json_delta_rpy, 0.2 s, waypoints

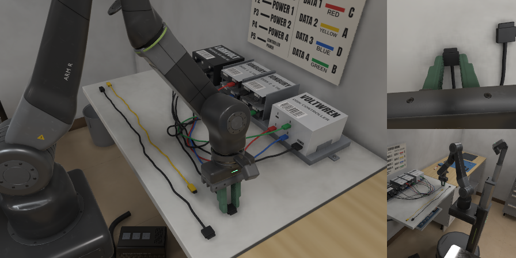R 428 -208 15, 0 -17 -98, -100 2 0, 23. Base. Camera 114 -567 575, 41 69 -59, 86 -51 1

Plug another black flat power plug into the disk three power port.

{"arm": {"position": {"x": 0.0, "y": 4.4, "z": 14.3}, "rotation": {"roll": 0.0, "pitch": 0.1, "yaw": 4.5}, "grip": 0.00}, "base": {"forward": 0.1, "left": 0.0, "turn_left": 0.0}}
